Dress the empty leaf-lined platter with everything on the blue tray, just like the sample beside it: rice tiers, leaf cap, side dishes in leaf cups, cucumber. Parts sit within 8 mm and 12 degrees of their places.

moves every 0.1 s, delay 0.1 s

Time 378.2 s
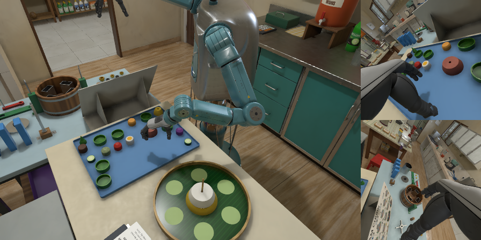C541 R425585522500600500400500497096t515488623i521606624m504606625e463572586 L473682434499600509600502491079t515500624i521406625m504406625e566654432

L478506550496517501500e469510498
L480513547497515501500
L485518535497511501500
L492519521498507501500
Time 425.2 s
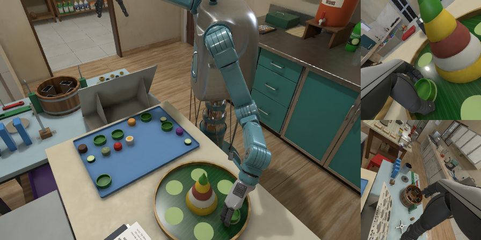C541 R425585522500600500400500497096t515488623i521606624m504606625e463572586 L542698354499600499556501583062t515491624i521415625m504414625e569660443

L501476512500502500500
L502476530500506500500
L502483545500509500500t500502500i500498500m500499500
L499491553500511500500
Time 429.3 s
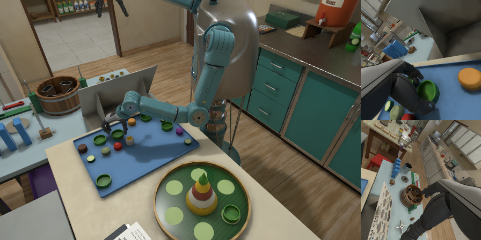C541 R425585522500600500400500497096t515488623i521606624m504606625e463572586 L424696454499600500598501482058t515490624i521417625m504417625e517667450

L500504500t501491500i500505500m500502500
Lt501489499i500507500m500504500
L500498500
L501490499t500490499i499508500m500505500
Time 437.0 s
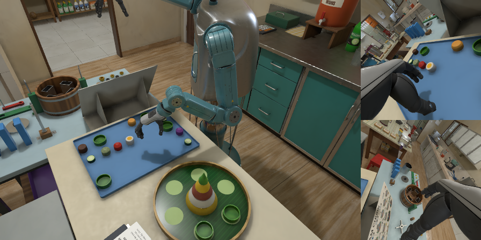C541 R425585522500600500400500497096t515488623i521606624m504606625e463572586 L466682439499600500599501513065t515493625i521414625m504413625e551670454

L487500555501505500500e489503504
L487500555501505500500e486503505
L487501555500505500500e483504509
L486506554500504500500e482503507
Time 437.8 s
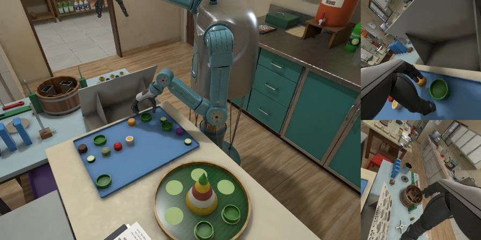C541 R425585523500600500400500497096t515488623i521606624m504606625e463572586 L455687482499600500600501501065t515493625i521414625m504413625e540672459

L499509505
hold
L500500500
hold
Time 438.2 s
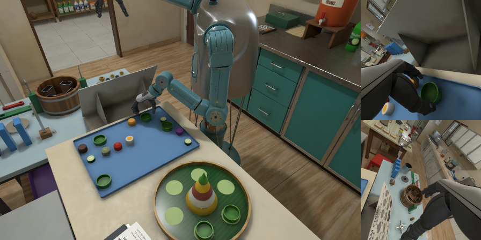C541 R425585522500600500400500497096t515488623i521606624m504606625e463572586 L455692486499600500600501500065t515493625i521414625m504413625e540672459

L500501500
L500508500
L499515499t500498500i500503500m500503500
L499517499t500492500i500509500m500508500
L500514499500500501500t500488500i500511500m500512500
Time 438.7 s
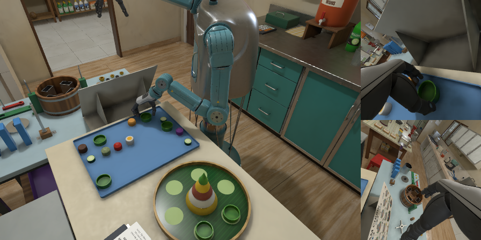C541 R425585522500600500400500497096t515488623i521606624m504606625e463572586 L454695486499600500600501500062t515492625i521415625m504415625e542672459

L501508500t500497500i500502500m500501500
Lt500494500i500502500m500499500
L500502500t500490499i500504499m500500499
L500500500i500506499m500502499
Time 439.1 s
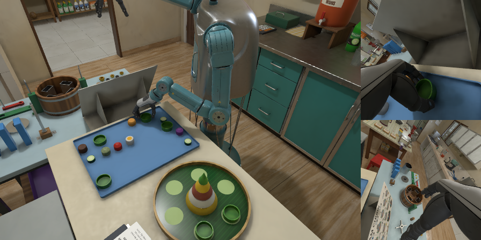C541 R425585522500600500400500497096t515488623i521606624m504606625e463572586 L454698486499600500600501500053t515487625i521420625m504419625e544672459

L500492498t501490499i499508500m500505500
L500482493500499500500t501490499i499508500
L500473479500496500500
L500471463500491500500i500508499
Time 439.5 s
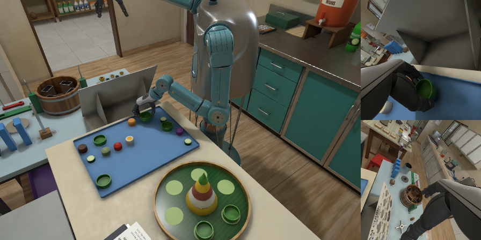C541 R425585523500600500400500497096t515488623i521606624m504606625e463572586 L455694484499600500600501501051t515486625i521421626m504420626e543672458

L501478451500488500500
L503488446500487500500
L508495444500487499500
L513498444499489500500
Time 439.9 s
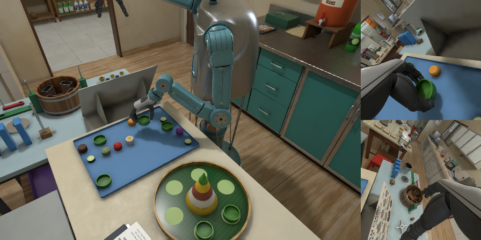C541 R425585522500600500400500497096t515488623i521606624m504606625e463572586 L456686463499600501598501517051t515487625i521421626m504420626e543670452

L519500445499491500500
L524500447499491500500
L529500450500492500500
L532501452500492500500
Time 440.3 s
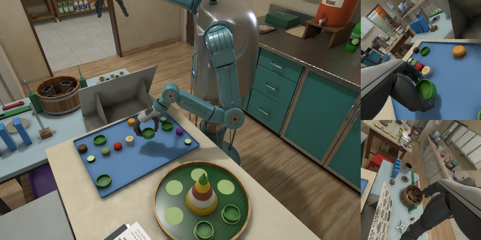C541 R425585522500600500400500497096t515488623i521606624m504606625e463572586 L464685441499600500595501531051t515487625i521421626m504420626e553666445

L536501455499493500500
L539500457499493500500
L543500461500492500500
L545500464500492499500
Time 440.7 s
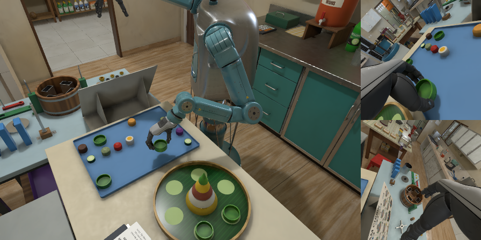C541 R425585522500600500400500497096t515488623i521606624m504606625e463572586 L480686422498600500592502540051t515487625i521421626m504420626e569660443

L548501468499492499500
L550500471499492500500
L552500475500490500500
L553500477500489499500
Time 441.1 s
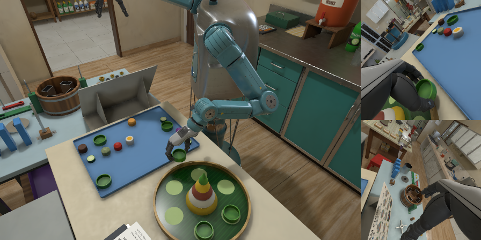C541 R425585522500600500400500497096t515488623i521606624m504606625e463572586 L500686410498600500586502551051t515487625i521421626m504420626e585652449

L554501479500487499500
L554501478500485500500e520487530
L552501475500483500500
L549501470500483500500
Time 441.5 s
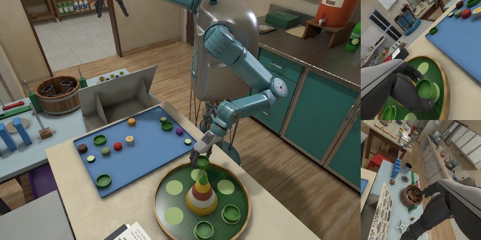C541 R425585522500600500400500497096t515488623i521606624m504606625e463572586 L522686400498600500575501567051t515487625i521421626m504420626e596645460

L543503465500484499500
L537506462500486499500
L526511468499490499500
L516514478499494500500
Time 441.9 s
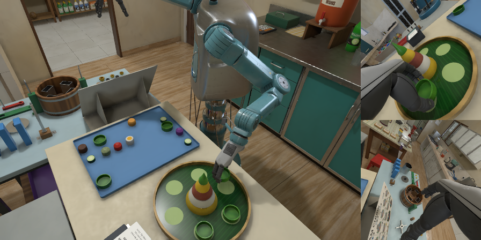C541 R425585522500600500400500497096t515488623i521606624m504606625e463572586 L540687386499600500559501581051t515487625i521421626m504420626e599642463

L507510490
L502504497
hold
hold
L499507500
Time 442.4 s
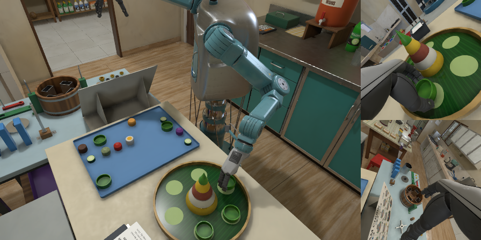C541 R425585523500600500400500497096t515488623i521606624m504606625e463572586 L542691382499600499556501583051t515487625i521421626m504420626e598643461

L498515500500499500500
L499517500
L500514500t501492499i499505499m501503499
L500509500t500497500i500502500m500501500
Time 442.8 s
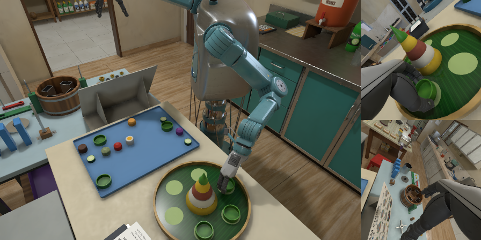C541 R425585522500600500400500497096t515488623i521606624m504606625e463572586 L542695382499600499555501583051t515487625i521421626m504420626e596645462

L500504500t500501500i500499500m500499500
Lt500501500i500498500m500498500
Lt500501500i500498500m500498500
Lt500502500i500498500m500497500
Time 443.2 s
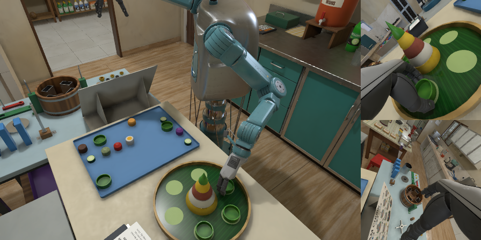C541 R425585523500600500400500497096t515488623i521606624m504606625e463572586 L542698382499600499555501583054t515489624i521420625m504419626e596646462

Lt500504500i500495500m500495500
Lt500503500m500496500
Lm500498500
L500494500
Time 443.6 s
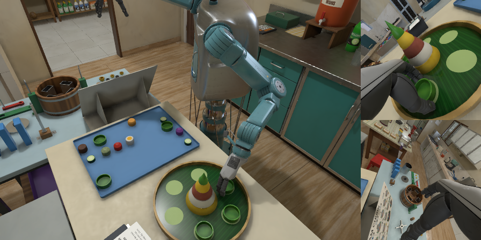C541 R425585522500600500400500497096t515488623i521606624m504606625e463572586 L542698382499600499555501583062t515492625i521415625m504414625e596646462

L500484501
L493477507500501500500
L480476519500502500500
L467482528500503500500t500501500i500499500m500499500
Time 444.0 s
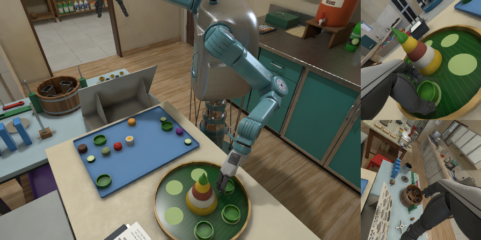C541 R425585522500600500400500497096t515488623i521606624m504606625e463572586 L541692383499600499555501583063t515492625i521414625m504414625e597644462

L459492531500503500500
L454498531501504500500
L452500529501505500500
L451500526500506500500e482516486
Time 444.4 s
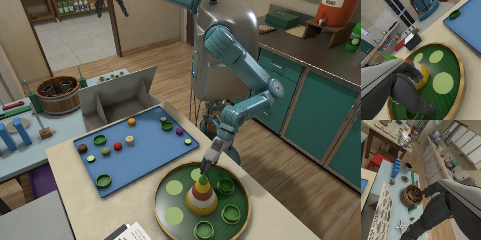C541 R425585523500600500400500497096t515488623i521606624m504606625e463572586 L525688395499600499559501581064t515493625i521414625m504413625e593648463

L450500524500507500500e485507474
L450500523500508500500e481507470
L449500522500508500500e474513474
L449500521500509500500
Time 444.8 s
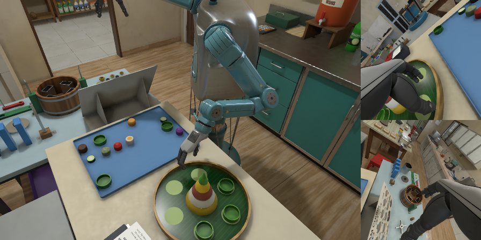C541 R425585522500600500400500497096t515488623i521606624m504606625e463572586 L505688405500600499567501575064t515493625i521414625m504413625e586653454

L448500521501510501500
L449500520501510501500
L449500520500511500500
L449500520500512500500
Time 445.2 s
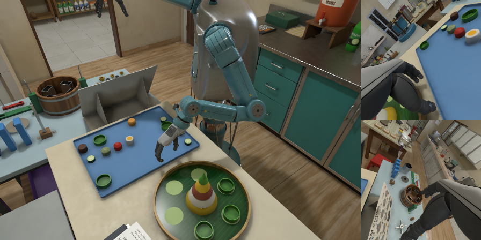C541 R425585522500600500400500497096t515488623i521606624m504606625e463572586 L483688414499600500576501565064t515493625i521414625m504413625e571660445

L448500521500513500500
L448499521500513501500
L448499520500514501500
L449500520501515500500
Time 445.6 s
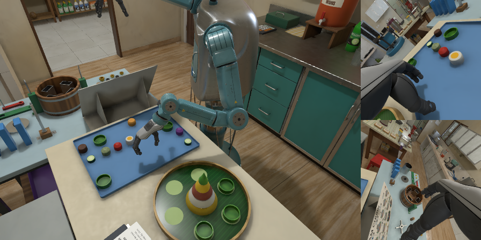C541 R425585522500600500400500497096t515488623i521606624m504606625e463572586 L462688422500600499586501551064t515493625i521414625m504413625e552663438

L449500520501515500500
L449500521501516501500
L449500521500517501500
L449500520500517501500
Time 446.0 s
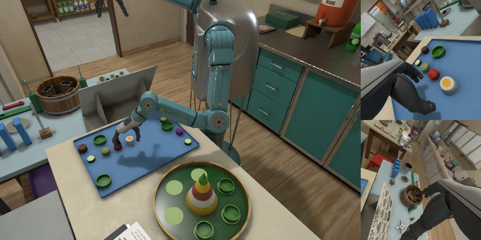C541 R425585522500600500400500497096t515488623i521606624m504606625e463572586 L440688431500600500595500531064t515493625i521414625m504413625e532662434

L448500520500518501500
L449500521501519501500
L451500520501519501500
L459503517501516501500
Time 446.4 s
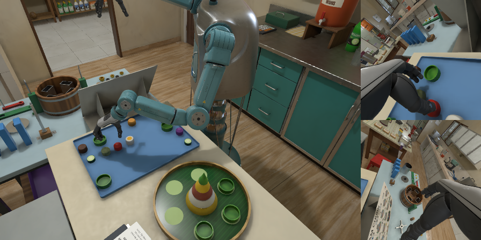C541 R425585522500600500400500497096t515488623i521606624m504606625e463572586 L419688439500600499600500505064t515493625i521414625m504413625e513658435

L470509513500512501500
L483510508500507501500
L493506503
hold
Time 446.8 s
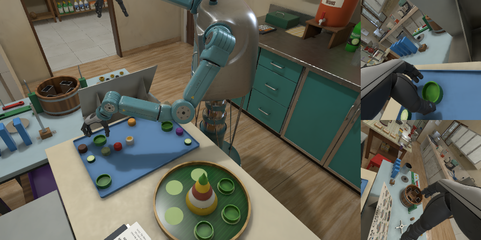C541 R425585522500600500400500497096t515488623i521606624m504606625e463572586 L406690444499600500599501487064t515493625i521414625m504413625e501654439

hold
hold
L500509500
L500518500t500498500i500503500m500503500
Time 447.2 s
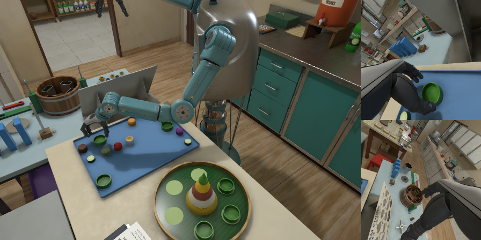C541 R425585522500600500400500497096t515488623i521606624m504606625e463572586 L405691444499600500599501487064t515493625i521414625m504413625e500654439

L500521500t500492500i500508500m500508500
L500516500t500499500i500503500m500505500
L500509501t500495500i500503500m500501500
Lt500492499i500505499m500501499
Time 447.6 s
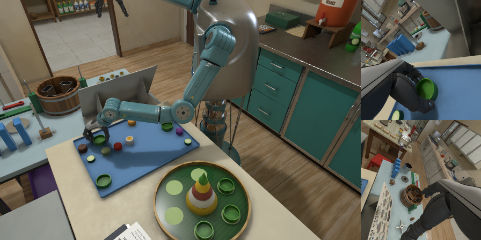C541 R425585522500600500400500497096t515488623i521606624m504606625e463572586 L405698444499600500599501487056t515489625i521418625m504419626e501655440

Lt501488499i500507499m500503499
L500499500
L501490499t501490499i499508500m500504500
L504481496500499500500
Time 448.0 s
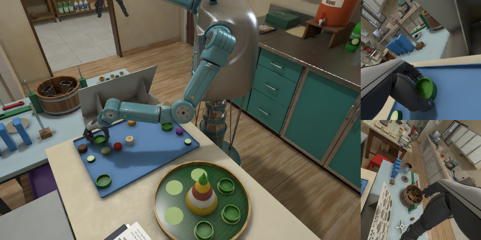C541 R425585522500600500400500497096t515488623i521606624m504606625e463572586 L405698444499600500599501487052t515486624i521419625m504419625e501655441

L514475487501494500500
L526474478501489499500t500489499i500508499
L536479471500485499500
L540487467500483500500
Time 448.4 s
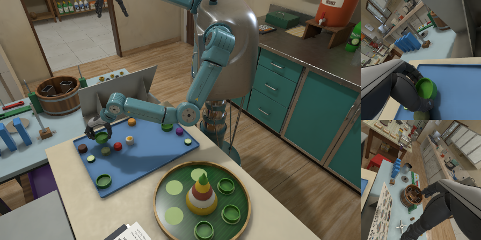C541 R425585522500600500400500497096t515488623i521606624m504606625e463572586 L413688438499600500600501498052t515487624i521420625m504420625e506655436

L542494465500482500500e539507488
L542498464500482500500
L542500463500482499500
L541500463500482499500
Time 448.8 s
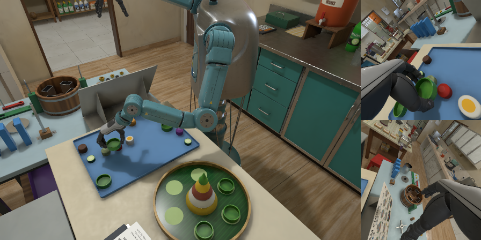C541 R425585522500600500400500497096t515488623i521606624m504606625e463572586 L430686424498600500597502523052t515487624i521420625m504420625e522658430

L540500462500482499500
L540501462499482499500
L539501461499482499500
L539500461500482500500
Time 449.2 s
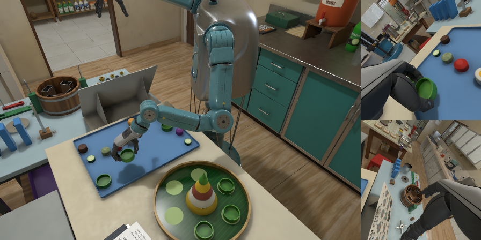C541 R425585522500600500400500497096t515488623i521606624m504606625e463572586 L447686408499600500588501548052t515487624i521420625m504420625e537658428

L538500460500482500500
L537500459500482499500
L536501458500482499500
L535501457499482500500
